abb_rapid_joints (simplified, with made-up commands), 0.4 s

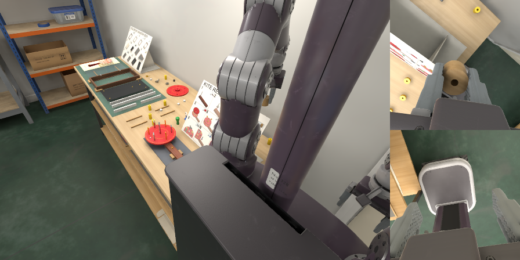R joints -17 16 33 117 0 14 17, 334 -104 154, 0 0 -100, 0 -100 0, 94. L joints 25 -4 29 104 1 40 3, 386 341 323, 16 7 -98, 48 -88 2, 31. Torso joints 779. Base. Camera -267 -78 755, 46 62 -64, 81 -59 0
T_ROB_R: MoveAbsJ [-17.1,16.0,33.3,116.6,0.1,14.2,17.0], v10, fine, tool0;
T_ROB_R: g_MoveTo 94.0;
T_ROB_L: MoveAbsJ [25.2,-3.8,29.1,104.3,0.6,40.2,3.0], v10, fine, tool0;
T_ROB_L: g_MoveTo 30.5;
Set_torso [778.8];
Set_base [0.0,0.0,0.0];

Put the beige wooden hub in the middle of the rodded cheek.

T_ROB_R: MoveAbsJ [-17.2,16.0,33.3,116.6,-0.2,14.2,17.3], v10, fine, tool0;
T_ROB_L: MoveAbsJ [44.8,-5.9,31.1,108.3,0.8,36.8,-1.5], v300, fine, tool0;
T_ROB_L: g_MoveTo 0.0;
